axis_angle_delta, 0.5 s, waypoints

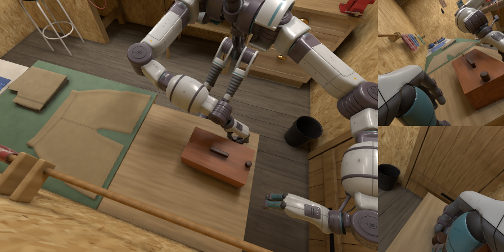R 491 331 825, 0 -1 -100, -30 95 0, 23, tips 22 36 153, 34 79 155, 9 80 154. L 728 590 978, 7 -25 -97, -31 92 -26, 35, tips 21 -30 154, 30 -85 155, 6 -86 155. Camera 974 356 1690, -40 -27 -88, -59 81 2

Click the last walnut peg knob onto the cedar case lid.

right position: 0.0 0.0 0.0; gripper: 0.4; thumb: 0.0 0.8 -0.2; index: -0.1 -0.5 -0.1; middle: 0.0 -0.5 -0.1
left gripper: 3.5; thumb: 0.0 0.0 0.0; index: 0.0 0.0 0.0; middle: 0.0 0.0 0.0
